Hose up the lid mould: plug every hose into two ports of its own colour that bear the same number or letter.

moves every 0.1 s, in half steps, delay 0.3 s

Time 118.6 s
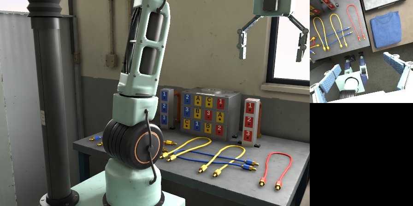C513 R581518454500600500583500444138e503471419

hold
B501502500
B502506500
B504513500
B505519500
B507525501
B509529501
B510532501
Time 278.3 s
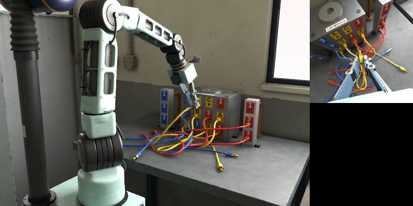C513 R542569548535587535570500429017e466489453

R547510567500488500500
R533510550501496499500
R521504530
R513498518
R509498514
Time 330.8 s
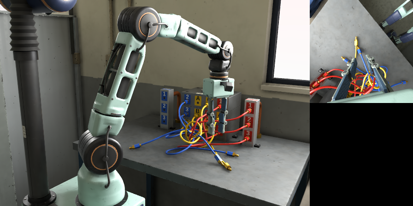C513 R559584508500600500410500456034e491493455

hold
R500516500500496500500
R504542501503488500500
R507560501504484501500e524508498
R508564500503482503500
R507558498501482501500
R506552500503484500500
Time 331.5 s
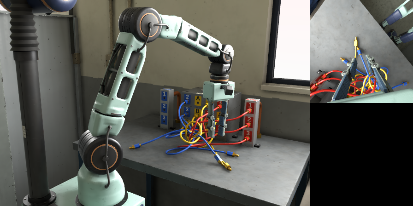C513 R559589508500600501412500453034e492494455

R506544500503484500500
R506538500501484501500
R506532500501488501500
R503524500
R500512500
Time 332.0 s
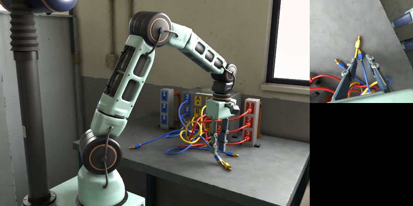C513 R561604508498600503420500439034e499497456

R500504500
hold
R500500500500500500466
hold
hold
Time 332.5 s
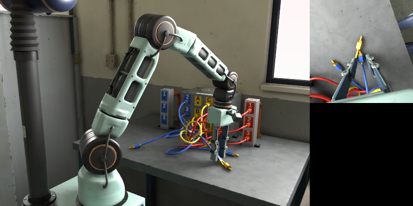C513 R561609508497600503424500435034e502498457

hold
hold
hold
hold
hold
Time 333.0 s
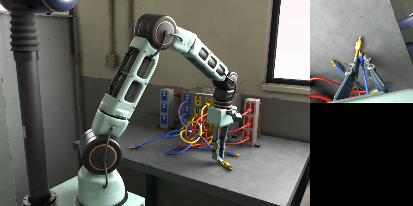C513 R561609508497600503424500435017e502498457

hold
Re491498513
Re484496523
Re481498526
Re483498525
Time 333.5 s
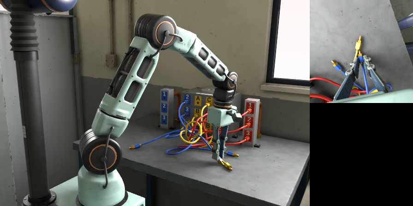C513 R561609508497600503424500435016e502498457

Re484500523
Re484500523
Re484500526
R499496501499500499500
R497490500494496495500
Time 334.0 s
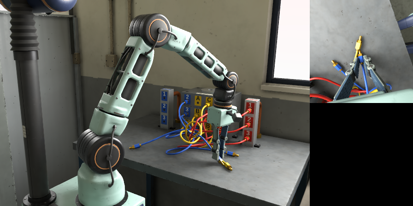C513 R561609508497600503424500435016e498498463

R497480497487492488500
R494470500481488482500
R492466500478486480500
R492462500478484480500
R493460502479484478500
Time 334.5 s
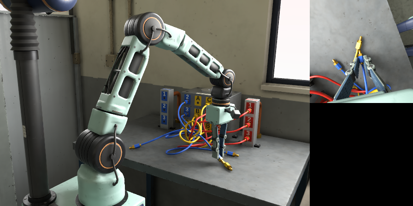C513 R561607507502600499426500433016e493497466

R493460502481484477500
R492460503482482478500
R487460505484480479500
R486458509485478481500
R485456511486476479500
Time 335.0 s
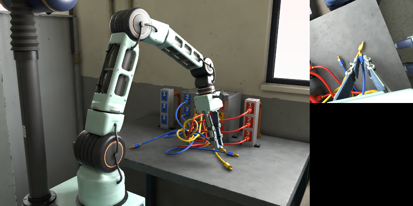C513 R559597508524595481437500423016e483494466

R482456513489472482500
R478456515494470486500
R475452518495468490500
R474450519495468493500
R474448522498466496500
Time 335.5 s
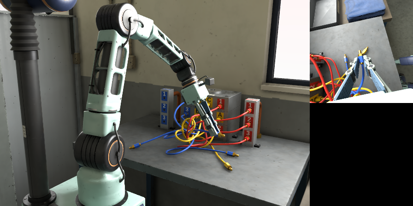C513 R555585510546586477455500411016e475491460

R471450522500466500500
R471450522500468503500
R471454522500468503500
R500500500500500500500
hold
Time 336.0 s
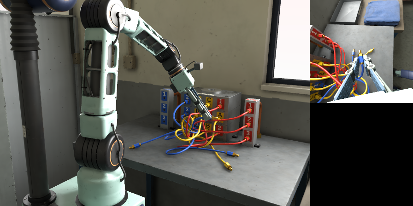C513 R548572516556582492485500401016e468488447

hold
hold
R497498500
hold
R500498503502500504500
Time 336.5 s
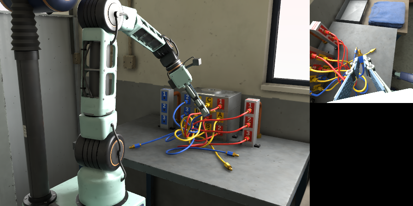C513 R547569517556582495491500400015e467488445

R503496506500500508500
R505492513501498517500
R506486520503496527500
R505484527503494532500
R503486530501488531500
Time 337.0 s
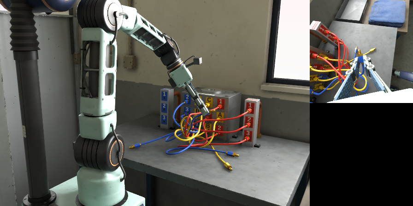C513 R547568518554584495491500400015e467488446

R497488533501482528500
R490490534501478525500
R484492535499476521500
R480492533499472516500
R479492532499470513500
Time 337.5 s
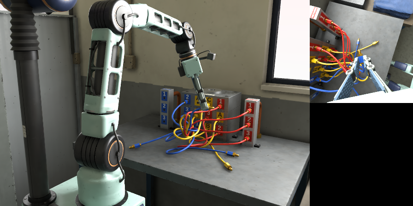C513 R548565525530595499500499400015e473490455

R476494529499468513500
R476498529498468511500
R474498528498468509500
R473498527498468509500
R470500524498468509500
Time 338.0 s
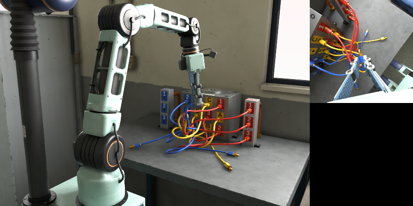C513 R543563534515599504527500404015e477491461

R469502525497468506500
R466502523496468504500
R464502524497468503500
R461504524499468504500
R456504527500468503500
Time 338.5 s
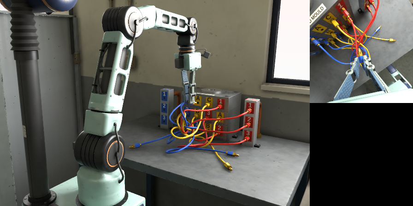C513 R536563541507600505555500416015e479493465

R452506529503468500500
R446508532506468497500
R442510534507468495500
R435518538510470495500
R432530541513474495500
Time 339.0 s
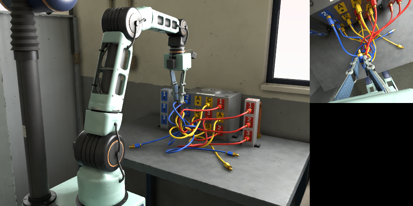C513 R525565548505600506578500437015e478493466

R434542542515478495500
R437550545517482496500
R441554546518488495500
R446558550520494494500
R458544540517498496500
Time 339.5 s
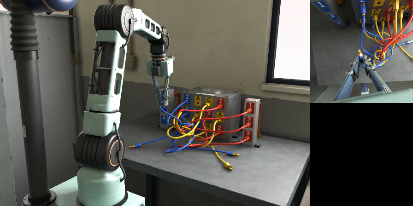C513 R508572558508598517592500461015e473491463

hold
R493502505
hold
R497502503501502501500
R497506506504504501500
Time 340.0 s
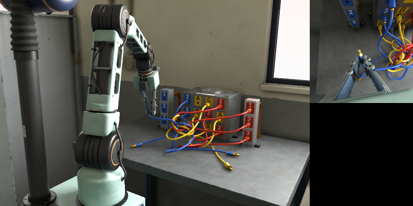C513 R497583568511595531595499468015e471491464

R498512511508504500500
R500524524515508495500
R500538538524512492500
R498550552527516492500
R500556562524520492500
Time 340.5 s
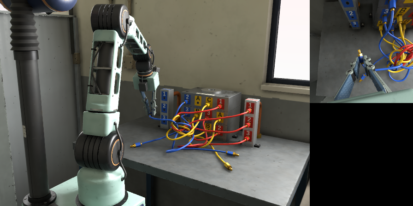C513 R497584569512594533595500467015e470491463

R500558568517524496500
R502558572508528500500
R512550576504524501500
R526540578504516501500
R531524567504508501500
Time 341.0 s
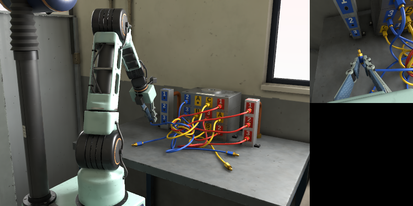C513 R498597582525585546589499454015e469494473

R525512547
R516504533
R510504525
R506504520
hold
